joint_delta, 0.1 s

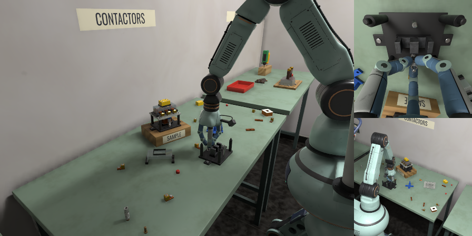R joints -13 22 126 -2 24 -44, 366 92 44, 1 2 -100, 52 85 2, 7, tips 0 -9 146, 11 6 146, -11 7 147. Torso joints 286. Base. Camera 3 807 512, 54 -74 -41, -81 -58 -3

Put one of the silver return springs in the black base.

R500500500500500500503t500498500i502501500m498501500 B500500500
